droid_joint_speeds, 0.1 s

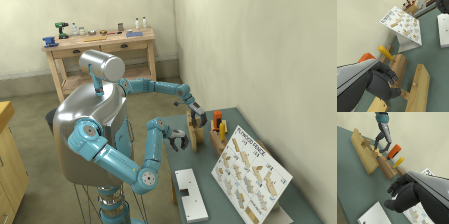R joints 53 9 -68 118 20 -91 47, 395 75 161, 8 4 -100, 82 57 9, 18, tips 15 30 124, 24 63 126, 6 63 125. L joints 29 69 -27 108 71 -55 2, 477 353 137, -1 -4 -100, -91 41 -1, 18, tips 15 -30 124, 24 -63 125, 6 -63 125. Torso joints 330. Base. Camera 576 -1170 1055, -16 87 -47, 99 13 -8

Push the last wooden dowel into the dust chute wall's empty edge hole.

[0.00, -0.01, 0.00, -0.01, 0.00, 0.00, 0.00, 0.81, 0.000, 0.000, 0.000, 0.000, 0.000, 0.000, 0.000, 0.000, 0.000, -0.08, -0.02, -0.02, -0.06, -0.03, 0.10, -0.05, 0.81, 0.000, 0.000, 0.000, 0.000, 0.000, 0.000, 0.000, 0.000, 0.000, -0.001, 0.000, 0.000, 0.00]
